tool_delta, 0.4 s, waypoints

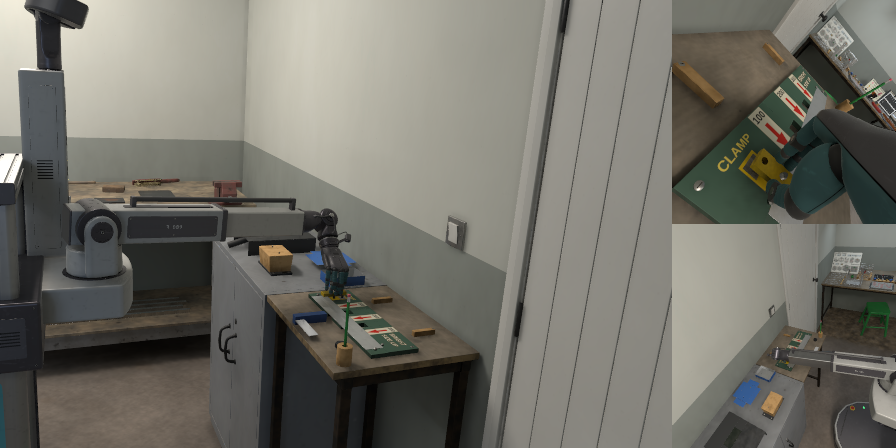R 52 697 1913, -5 100 -5, 45 -2 -89, 19, tips 15 30 122, 21 64 123, 4 64 123, -12 61 119, -28 59 108. Base. Camera 739, 2 24 97, 100 -7 0

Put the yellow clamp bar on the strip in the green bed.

R500500510500500500485t501515495i500490498m500496499r500499500l500500500 B500500500
